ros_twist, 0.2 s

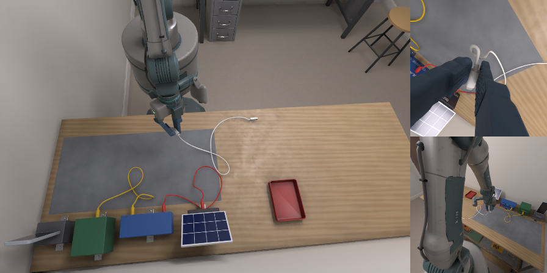R 480 -64 168, 27 -3 -96, -31 95 -11, 11. Base. Camera 815 -99 852, -37 17 -91, 33 94 4

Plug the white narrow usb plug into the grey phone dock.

twist: {linear: {x: -0.028, y: -0.223, z: -0.016}, angular: {x: -0.02, y: -0.05, z: -0.36}}
gripper: {position: 0.000}
cmd_vel: {linear: {x: 0.000, y: 0.000}, angular: {z: 0.00}}
